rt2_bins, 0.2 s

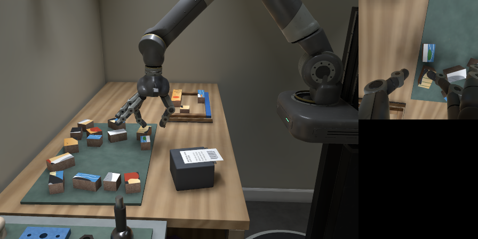R 608 -34 87, 4 0 -100, 99 16 4, 45, tips 0 -36 176, 30 122 159, 0 32 178, -30 125 156. Base. Camera 457 1046 527, 5 -93 -37, -100 -5 0

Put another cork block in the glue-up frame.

0 138 152 126 129 128 131 181 128 128 128 128 128 128 128 128 128 128 128 128 128 128 128
